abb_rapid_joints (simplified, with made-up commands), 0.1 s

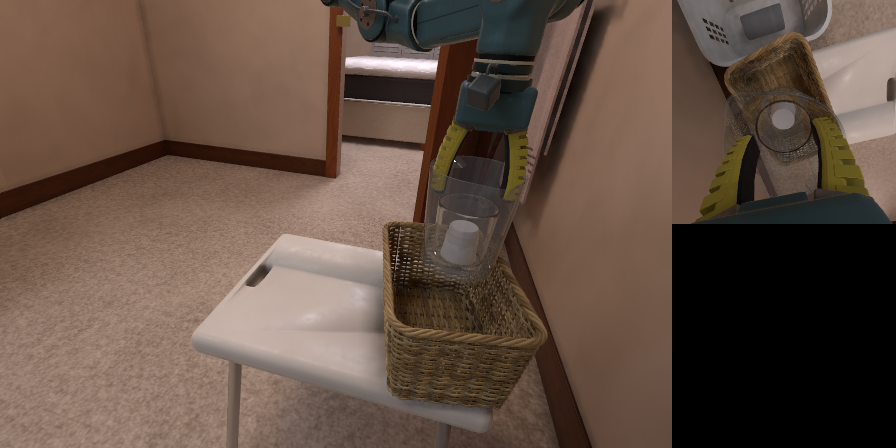R joints -47 -3 57 46 0 -100 48, 337 276 702, 0 0 -100, -1 -100 0, 67. Torso joints 341. Base. Camera 805 215 871, -86 -23 -46, -28 96 4
MoveAbsJ [-47.3,-2.8,57.0,45.9,0.0,-100.1,47.7], v10, fine, tool0;
g_MoveTo 67.4;
Set_torso [340.9];
Set_base [0.0,0.0,0.0];

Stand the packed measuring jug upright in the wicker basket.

MoveAbsJ [-47.3,-2.8,56.4,45.7,0.0,-99.3,47.7], v30, fine, tool0;
g_MoveTo 69.6;
Set_base [0.2,0.0,0.0];
